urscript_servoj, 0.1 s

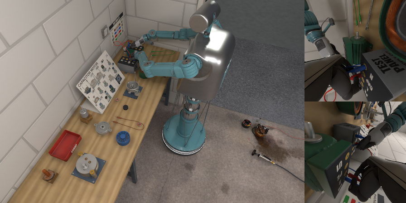R joints 51 18 -42 48 96 -28 -134, 705 -154 151, 89 0 -45, 0 100 0, 0, tips 18 37 106, 18 57 107, 6 45 62. L joints 65 3 -93 53 7 -26 9, 647 -26 113, 77 22 -60, -27 96 0, 0, tips 18 -37 107, 18 -58 109, 6 -45 63. Torso joints 443. Base. Camera -188 1148 1323, 28 -55 -79, -88 -47 2
servoj([0.8893, 0.3126, -0.7351, 0.8404, 1.6806, -0.4872, -2.3418]) # right
rq_move(255) # right
set_thumb([0.018, 0.037, 0.106]) # right
set_index([0.018, 0.057, 0.107]) # right
set_middle([0.006, 0.045, 0.062]) # right
servoj([1.1417, 0.0550, -1.6234, 0.9274, 0.1204, -0.4558, 0.1535]) # left
rq_move(255) # left
set_thumb([0.018, -0.037, 0.107]) # left
set_index([0.018, -0.058, 0.109]) # left
set_middle([0.006, -0.045, 0.063]) # left
set_torso([0.443])
set_base([0.000, 0.000, 0.0000])

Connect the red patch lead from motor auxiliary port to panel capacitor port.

servoj([0.8713, 0.2960, -0.7106, 0.8113, 1.7025, -0.4918, -2.4000]) # right
set_thumb([0.023, 0.060, 0.090]) # right
set_index([0.023, 0.037, 0.092]) # right
set_middle([0.006, 0.044, 0.063]) # right
servoj([1.2299, 0.0413, -1.7363, 0.8747, 0.4982, -0.3871, 0.0276]) # left
set_thumb([0.022, -0.062, 0.088]) # left
set_index([0.024, -0.035, 0.091]) # left
set_middle([0.007, -0.046, 0.062]) # left
